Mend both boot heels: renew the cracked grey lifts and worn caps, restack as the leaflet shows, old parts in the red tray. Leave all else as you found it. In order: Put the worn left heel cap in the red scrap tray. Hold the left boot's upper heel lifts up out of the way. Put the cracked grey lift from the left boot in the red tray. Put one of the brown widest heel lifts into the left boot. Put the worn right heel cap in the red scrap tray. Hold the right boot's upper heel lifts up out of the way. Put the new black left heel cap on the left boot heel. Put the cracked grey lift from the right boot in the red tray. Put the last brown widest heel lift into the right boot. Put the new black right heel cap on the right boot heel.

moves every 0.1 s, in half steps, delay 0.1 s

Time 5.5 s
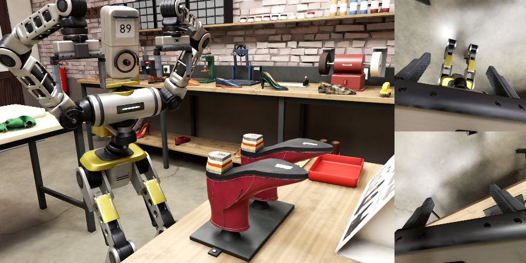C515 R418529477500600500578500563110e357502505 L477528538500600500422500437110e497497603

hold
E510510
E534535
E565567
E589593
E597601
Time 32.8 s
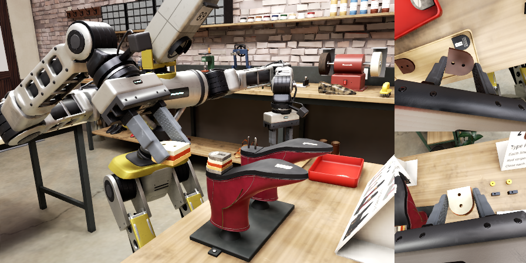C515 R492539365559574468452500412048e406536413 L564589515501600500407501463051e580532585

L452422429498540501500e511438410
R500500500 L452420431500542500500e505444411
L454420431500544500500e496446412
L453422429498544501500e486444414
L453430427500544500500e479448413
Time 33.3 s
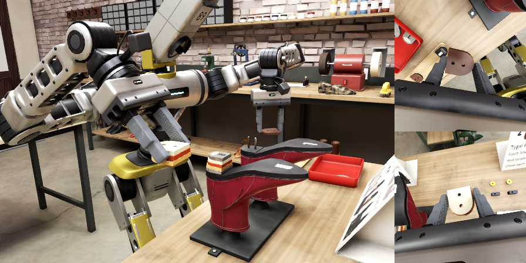C515 R492539365559574468452500412048e406536413 L551567496500600500400500501051e582515560

L453438422500546500500
L452458414500546500500
L452480410498542501500
L458502420498534501500
L467516436498524501500e474500435
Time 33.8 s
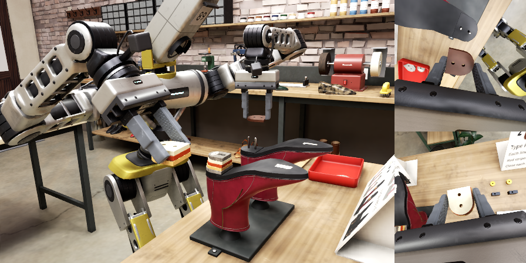C515 R492539365559574468452500412048e407536413 L537553473500600501409500542051e575506534

L481518456498516501500
L489514474500510500500
L496508491
hold
hold
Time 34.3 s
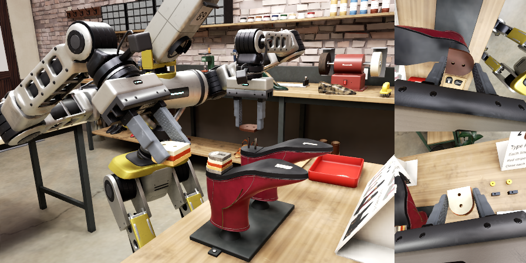C515 R492539365559574468452500412048e406536413 L532556463500600501416500555051e570506523

L500500500
L500502500
L503506501
L504510505
L504514505
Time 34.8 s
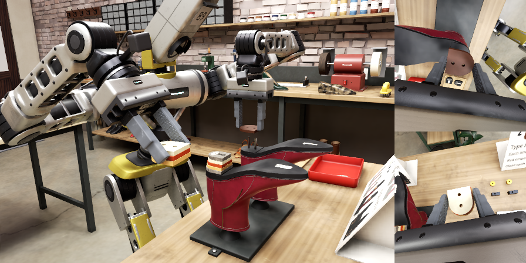C515 R492539365559574468452500412048e406536413 L532557463500600501416500555051e571507523

L503516503
L502516504
L501514502
L500516500
L500518500
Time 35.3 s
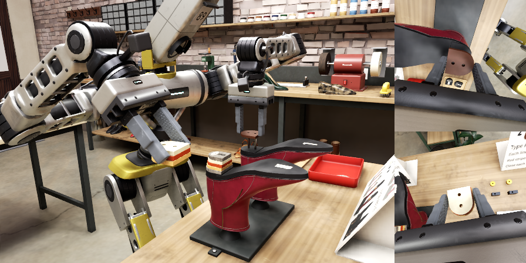C515 R492539365559574468452500412048e406536413 L533561464500600501416500555051e572509524

L500524500
L500530500
L500532500
L500526500
L500518500498500501500
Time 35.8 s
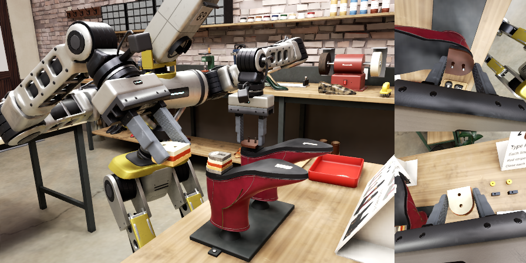C515 R492539365559574468452500412048e406536413 L533568464500600501416500555051e573512523

L500510500
hold
hold
L500502500500500500510
L500502500500500500509
hold
